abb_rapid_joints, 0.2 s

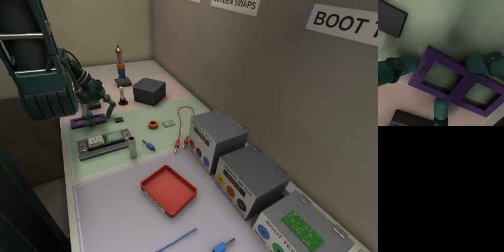R joints -89 0 95 -40 -94 -93, 158 293 12, 0 0 -100, -100 4 0, 63, tips 0 -39 147, 35 20 147, -34 20 148. Torso joints 814. Base. Camera 143 -403 468, 43 67 -61, 87 -49 7
MoveAbsJ [-88.5,-0.4,95.0,-40.0,-94.0,-92.6], vmax, fine, tool0;
g_MoveTo 62.6;
Set_thumb [0.0,-39.5,147.4];
Set_index [34.5,19.9,147.2];
Set_middle [-34.1,19.7,147.6];
Set_torso [814.0];
Set_base [0.0,0.0,0.0];

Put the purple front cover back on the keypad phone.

MoveAbsJ [-88.5,-0.5,94.1,-39.9,-93.3,-92.0], vmax, fine, tool0;
g_MoveTo 56.2;
Set_thumb [0.0,-36.6,144.4];
Set_index [31.1,18.0,143.7];
Set_middle [-31.2,17.8,144.1];
Set_base [0.1,0.0,0.0];
